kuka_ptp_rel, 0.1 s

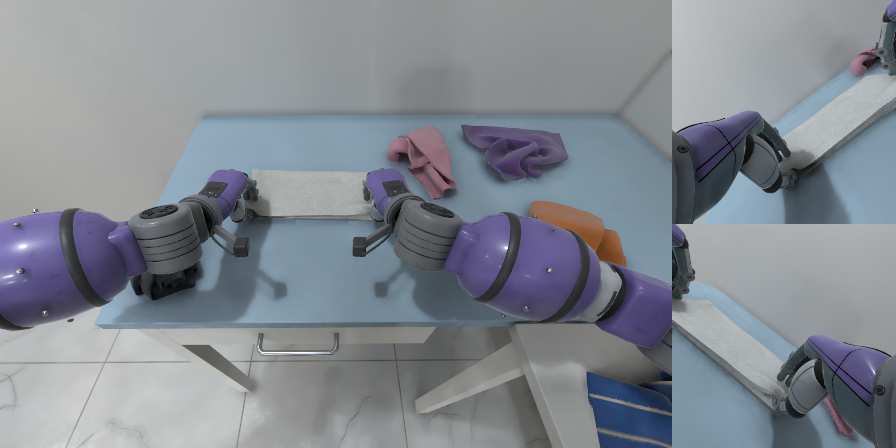R joints 73 41 -70 117 -3 -66 71, 555 -72 845, 42 6 -91, 89 14 42, 20, tips 15 29 124, 21 64 125, 4 64 125, -13 64 121. L joints 82 58 -81 119 -1 -54 82, 554 172 844, 42 -5 -91, -90 11 -42, 20, tips 15 -30 125, 21 -65 125, 4 -64 125, -13 -65 122. Torso joints 391. Base. Head 0 52. Camera 174 0 1263, 62 0 -78, 0 -100 0

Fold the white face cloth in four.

R: PTP_REL {A1 0.61, A2 -0.01, A3 0.35, A4 0.52, A5 1.69, A6 -1.28, A7 -0.47}
R: GRIP(27.2)
L: PTP_REL {A1 0.80, A2 0.55, A3 0.03, A4 0.66, A5 1.73, A6 0.21, A7 -1.03}
L: GRIP(21.4)
L: SET_thumb({thumb_x -0.8, thumb_y 1.5, thumb_z 0.6})
